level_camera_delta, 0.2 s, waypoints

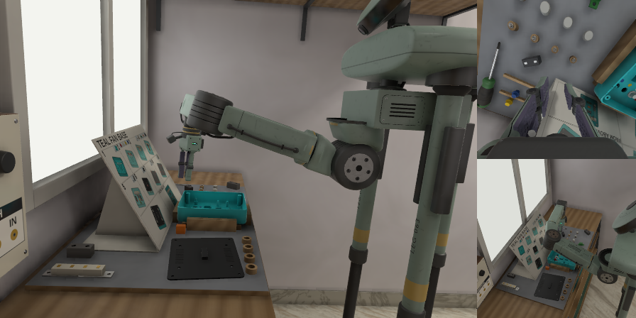R -174 281 1128, -8 100 -2, 50 3 -87, 29. Base. Camera 1144, 1 19 98, 100 -6 0

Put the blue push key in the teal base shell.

R470502550498524503500 B500500500
